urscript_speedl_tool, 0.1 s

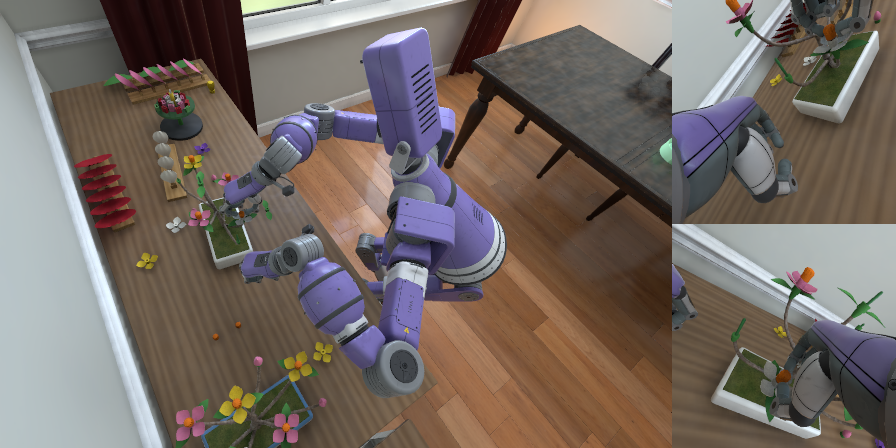R -175 777 536, -9 100 -3, -95 -9 -30, 8, tips 18 30 106, 18 63 108, 6 44 70, -10 40 62. L -104 822 377, 0 100 0, 99 0 -16, 9, tips 17 -30 106, 18 -64 107, 7 -43 74, -10 -41 66. Base. Camera 923, 9 83 56, 99 -11 0

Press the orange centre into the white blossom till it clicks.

speedl(in_tool([0.000, 0.000, -0.005, 0.00, 0.00, 0.00]), a=5) # right
rq_move(231) # right
set_thumb([0.000, 0.000, 0.000]) # right
set_index([0.000, 0.000, 0.000]) # right
set_middle([0.000, 0.000, 0.000]) # right
set_ring([0.000, 0.000, 0.011]) # right
speedl(in_tool([0.000, 0.000, 0.000, 0.00, 0.00, 0.00]), a=5) # left
rq_move(231) # left
set_thumb([0.000, 0.000, 0.000]) # left
set_index([0.000, 0.000, 0.000]) # left
set_middle([0.000, 0.000, 0.000]) # left
set_ring([0.000, 0.000, 0.000]) # left
set_base([0.000, 0.000, 0.00])
